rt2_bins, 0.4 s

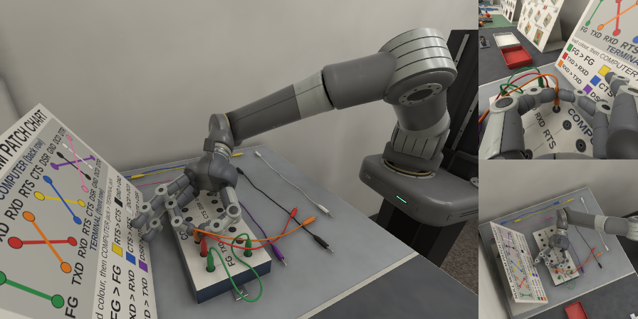R 746 148 893, 42 83 -37, 90 -44 2, 3, tips 0 -16 158, 30 94 176, 0 10 160, -30 94 176. Base. Camera 766 479 1213, -26 -85 -46, -96 29 1

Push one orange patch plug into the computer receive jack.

0 126 122 128 128 128 128 255 128 127 129 128 128 128 128 129 128 128 128 128 128 128 128
